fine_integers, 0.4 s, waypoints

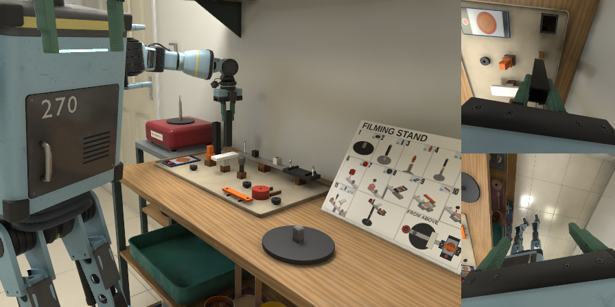R 373 -216 494, 0 0 -100, 0 -100 0, 110. L 53 788 188, 0 0 -100, 52 85 0, 26. Base. Camera 838 -638 498, -46 85 -27, 88 48 0
37346,-21585,49376,31405,19,39,11000,5325,78761,18838,-8472,-30223,43,2629,0,0,0

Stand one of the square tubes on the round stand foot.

37340,-21641,49406,31405,15,80,11000,15569,66947,22917,-13875,-28149,-2,18,5,-16,3
